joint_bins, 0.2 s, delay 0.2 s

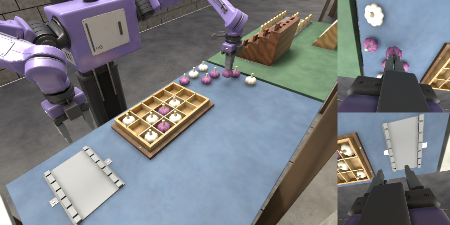R joints 156 58 21 113 -39 -87 56, 452 -339 173, 0 0 -100, 1 -100 0, 60. L joints 126 62 41 96 -50 -86 51, 512 383 98, 0 0 -100, 2 -100 0, 8. Torso joints 709. Base. Camera 933 -426 582, -55 51 -66, 71 70 -5

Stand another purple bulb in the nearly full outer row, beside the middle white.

129 128 128 129 128 128 129 163 123 110 135 133 131 135 146 15 128 128 128 128
